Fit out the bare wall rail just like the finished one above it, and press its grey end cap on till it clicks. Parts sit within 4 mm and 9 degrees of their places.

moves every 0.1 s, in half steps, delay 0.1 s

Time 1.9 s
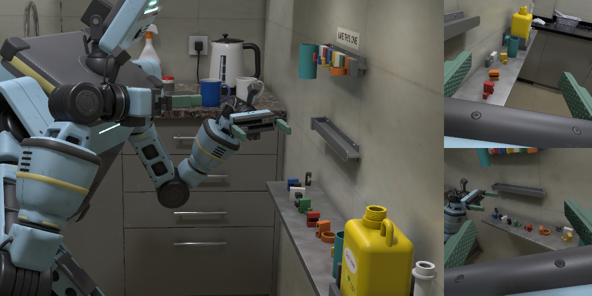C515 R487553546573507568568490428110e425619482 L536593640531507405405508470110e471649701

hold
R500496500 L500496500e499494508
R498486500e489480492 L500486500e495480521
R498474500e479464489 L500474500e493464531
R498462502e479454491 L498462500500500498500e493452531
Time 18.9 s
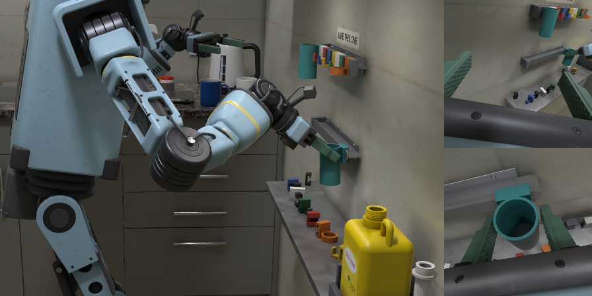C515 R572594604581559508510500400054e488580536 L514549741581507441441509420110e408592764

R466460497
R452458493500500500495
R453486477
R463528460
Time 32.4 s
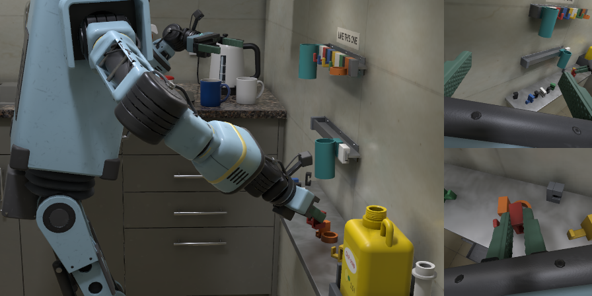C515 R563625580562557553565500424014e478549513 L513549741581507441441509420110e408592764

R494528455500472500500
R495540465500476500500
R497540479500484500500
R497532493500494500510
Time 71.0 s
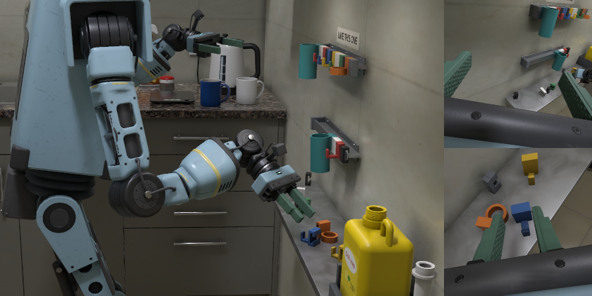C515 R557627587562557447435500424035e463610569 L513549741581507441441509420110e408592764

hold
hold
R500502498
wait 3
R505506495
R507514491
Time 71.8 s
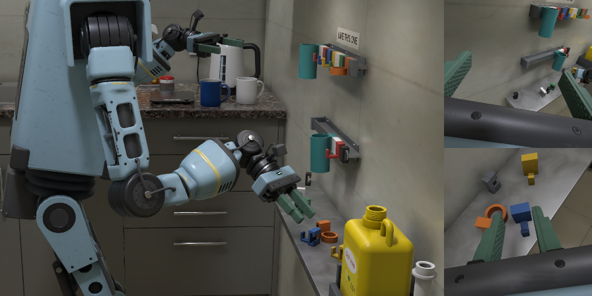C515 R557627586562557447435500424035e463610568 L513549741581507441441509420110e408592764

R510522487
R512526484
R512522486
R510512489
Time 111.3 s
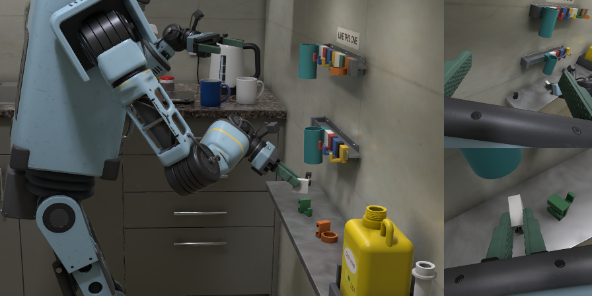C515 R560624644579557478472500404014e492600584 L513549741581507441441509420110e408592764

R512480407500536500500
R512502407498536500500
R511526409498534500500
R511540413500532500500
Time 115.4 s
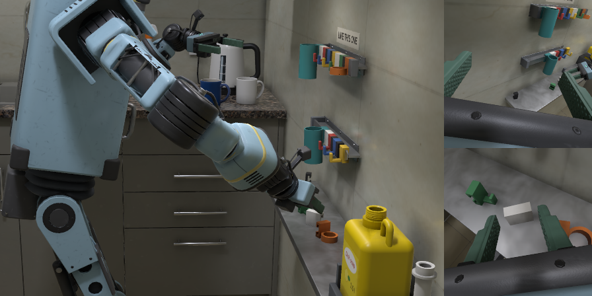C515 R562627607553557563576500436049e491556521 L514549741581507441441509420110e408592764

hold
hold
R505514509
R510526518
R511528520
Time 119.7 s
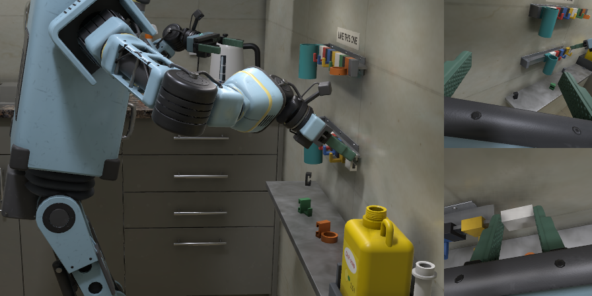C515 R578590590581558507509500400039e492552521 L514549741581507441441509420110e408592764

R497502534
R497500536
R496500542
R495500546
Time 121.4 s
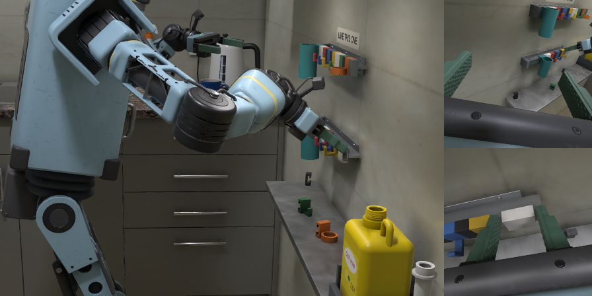C515 R577590605581559507509500400046e499560530 L513549741581507441441509420110e408592764

R471496506500498500500
R456522524500494500500
R448548537500490500482
R445560543500488498500
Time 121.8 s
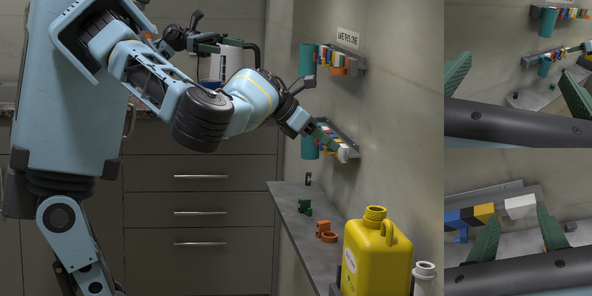C515 R569592608580559510512500401046e498562530 L513549741581507441441509420110e408592764

R449568545500486498483
R454572550500486500500
R464576551500486500500
R474578555500486500500
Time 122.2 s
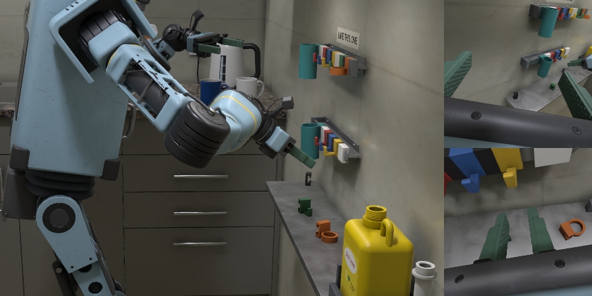C515 R559607618579558518522500402025e495572534 L513549741581507441441509420110e408592764

R482578554500486500500
R488576553502486498500
R493562546502488498500
R495544532500490500500
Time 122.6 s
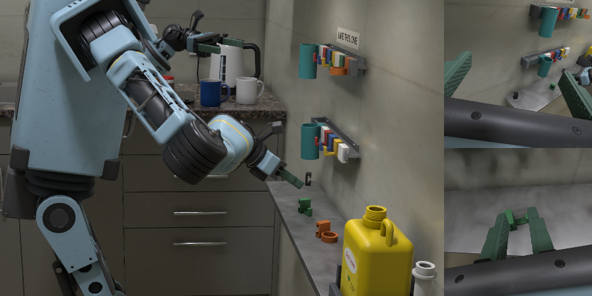C515 R555623629578557526532500405025e494581541 L513549741581507441441509420110e408592764

R499524518
hold
hold
hold
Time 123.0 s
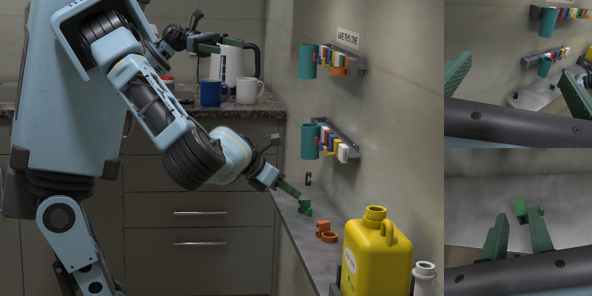C515 R555628633577557528535500406025e494582543 L513549741581507441441509420110e408592764

hold
R506510501
R512520502
R518526503
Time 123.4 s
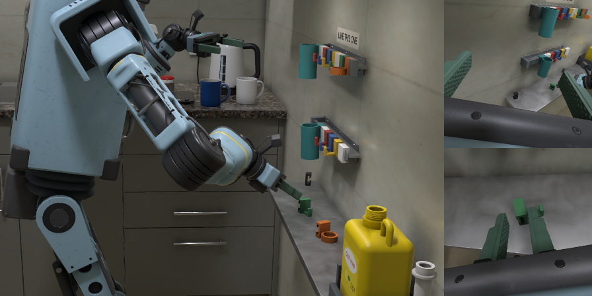C515 R556630633577557528535500406025e494583544 L513549741581507441441509420110e408592764

R521524505
R520518505
R516512504
R510506503
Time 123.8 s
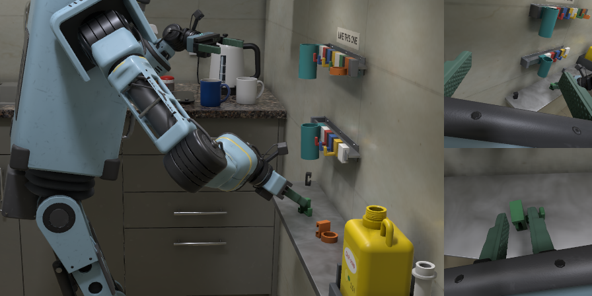C515 R561634634577557528535500406025e495584546 L513549741581507441441509420110e408592764

hold
hold
R500500500500500500475
hold
hold
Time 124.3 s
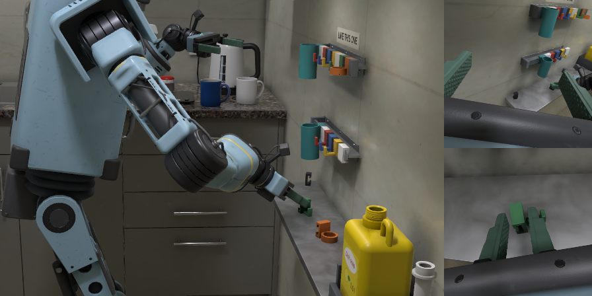C515 R561634634577557528535500406015e495585547 L513549741581507441441509420110e408592764

hold
hold
hold
R498486498500502500500
R495474493500504500500
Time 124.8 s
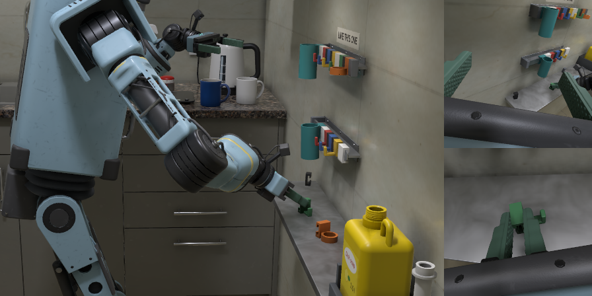C515 R561633634577557528534500406014e495584547 L514550741581507441441509420110e408592764

R483478477500516500500
R470490459500528500500
R467498449500534500500
R476498442500536500500
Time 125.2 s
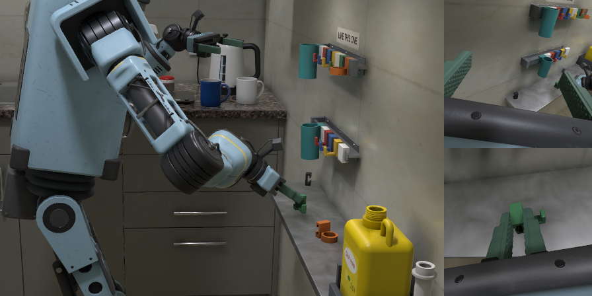C515 R556630626580558515518500402014e492585544 L513549741581507441441509420110e408592764

R487500435498538500500
R496500433498538500500
R500500433500536498500
R500500431500536500500
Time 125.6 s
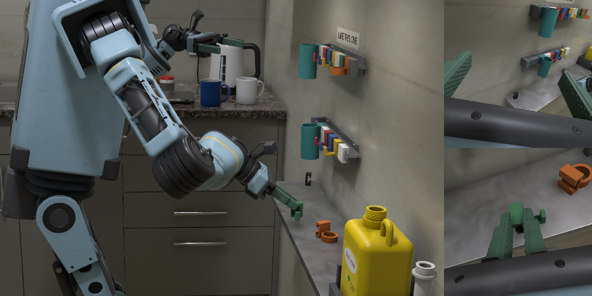C515 R554630612582557492490500400014e488587543 L513549741581507441441509420110e408592764

R500500429500536500500
R498500431498536500500
R500500433498536500500
R505500436500538500500
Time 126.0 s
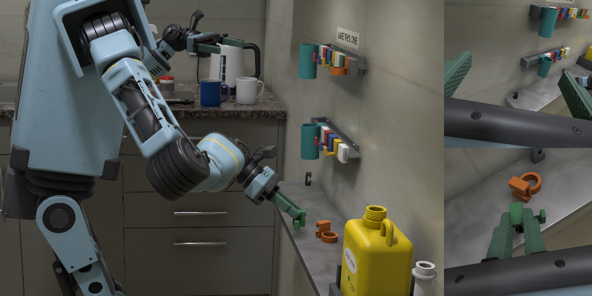C515 R554630597576557471464500407014e486587541 L513549741581507441441509420110e408592764

R515500441500538500500
R523502451500536500500
R528506462500530500500
R526512471500524500500
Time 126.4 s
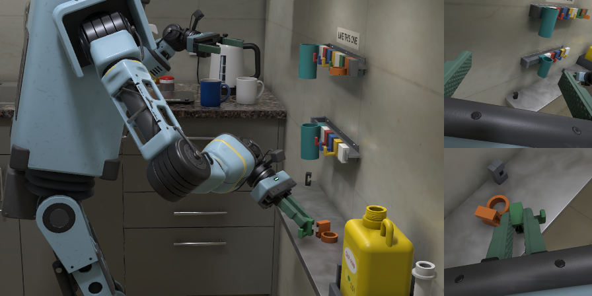C515 R558631586566558452441500419014e487589544 L513549741581507441441509420110e408592764

R514518484500514500500
R505518495500504500510
R500512500500500500508
hold
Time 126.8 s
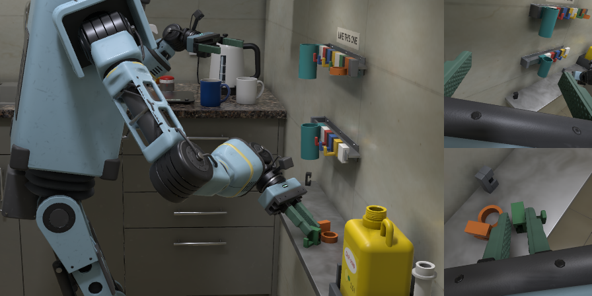C515 R560634584563558448436500423022e488590546 L513549741581507441441509420110e408592764

R500502500
hold
hold
hold
R491490507
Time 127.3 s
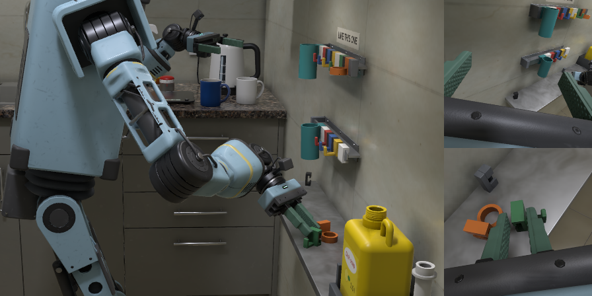C515 R560634584563558448436500423022e488590546 L513549741581507441441509420110e408592764

R484480514
R482472516500492500500
R486468512500482500503
R493478503500472500500
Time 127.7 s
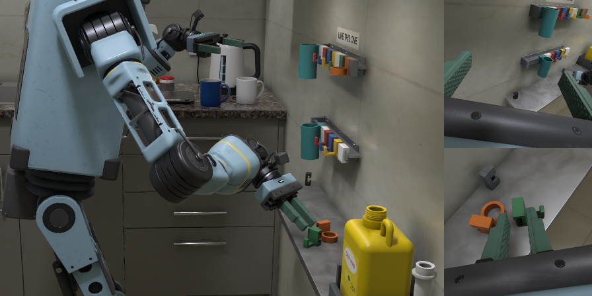C515 R557630587565558451439500421022e487588544 L513549742581507441441509420110e408592764

R501492494500466500500
R505500491500464500500
R505500493500464500503
R505500495500462500500
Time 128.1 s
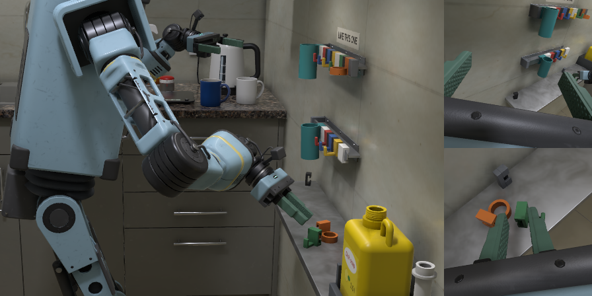C515 R558628586575557468461500408028e485580533 L513549741581507441441509420110e408592764

R503500494500462500500
R503500492500464500500
R503500492500464500504
R503500494502462500500
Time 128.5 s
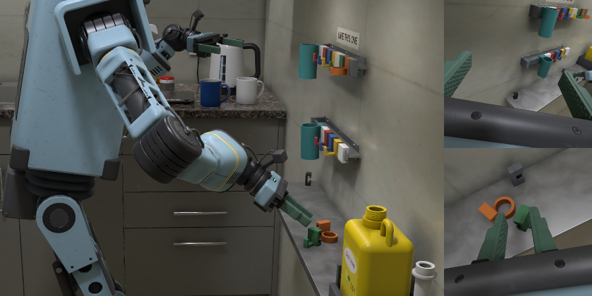C515 R558628584581557489487500401032e482569523 L513549741581507441441509420110e408592764

R501500494502462500500
R501500492500464500500
R501498494500464500503
R499500494500462502500
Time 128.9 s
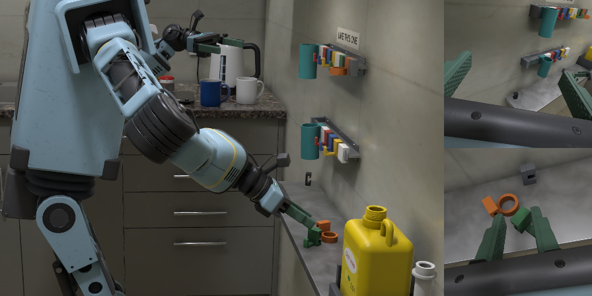C515 R559628583581557512515500401035e480558516 L513549741581507441441509420110e408592764

R499500492500462502500
R499500494500464500500
R499500494502464500500
R497500493502462500500
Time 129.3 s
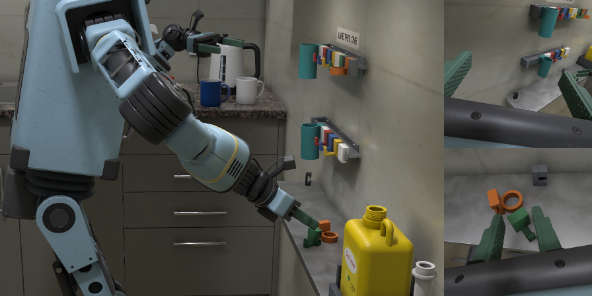C515 R558628582575557534541500409035e479550513 L513549741581507441441509420110e408592764

R497498493500464500500
R497498493500468500500
R499498496502470500500
R497502495500474500500
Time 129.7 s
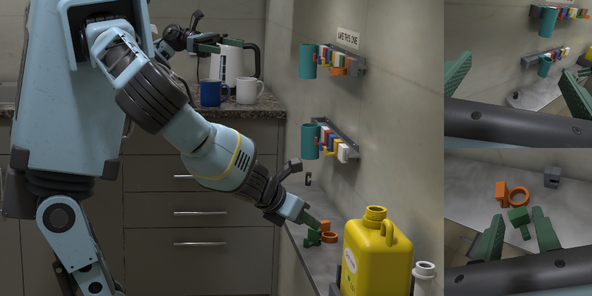C515 R558627580564557552563500423035e477548512 L513549741581507441441509420110e408592764

R497502495500482502500
R498500498500490500500
hold
R500500500500498500500
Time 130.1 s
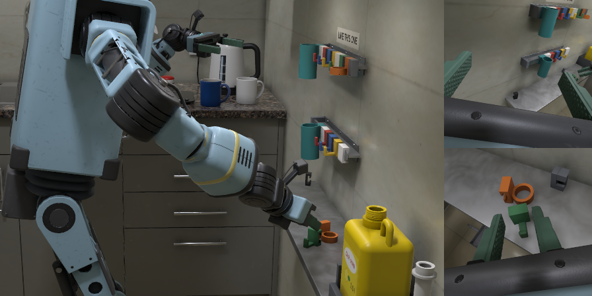C515 R557627579557557559572500431035e474551511 L513549741581507441441509420110e408592764

hold
hold
hold
R505512507
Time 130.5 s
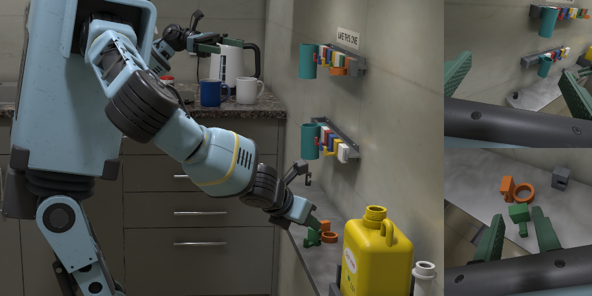C515 R557627579556557559572500431035e474551511 L513549741581507441441509420110e408592764

R510526514
R514528516
R514520514
R509510509
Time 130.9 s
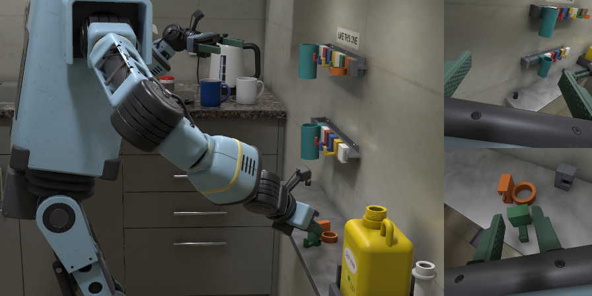C515 R560632582556557559572500431035e476556514 L514549741581507441441509420110e408592764

R503504505
hold
R500500500500500500465
hold
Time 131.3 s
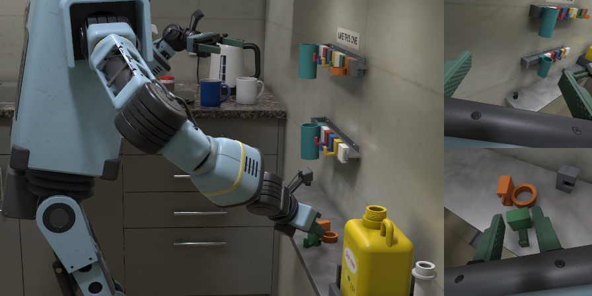C515 R560633583556557559572500431033e477557515 L513549741581507441441509420110e408592764

hold
hold
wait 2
R500484498500502500500
R502468500
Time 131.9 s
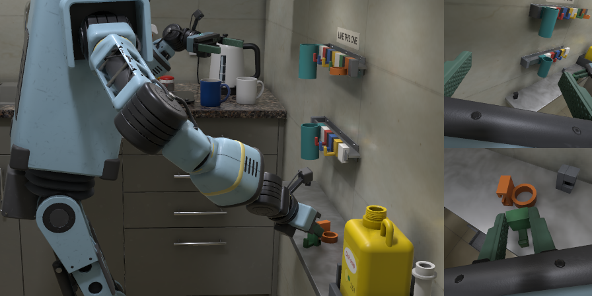C515 R560633583556557559572500431027e477555514 L513549741581507441441509420110e408592764

R505466505500504500500
R508474503500508500500
R508478499500512498500
R506480499500512500500
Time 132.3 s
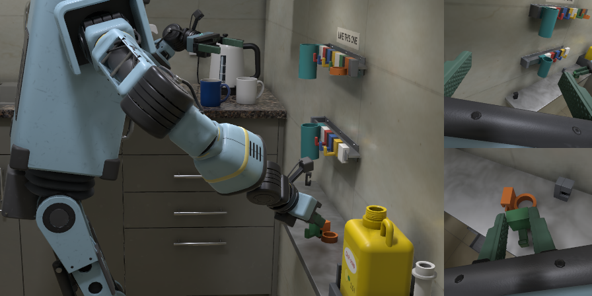C515 R562626583559557557569500428027e481547514 L513549741581507441441509420110e408592764

R506482499500510500500
R508482499500510500500
R506480501500512500500
R514464502500520500500
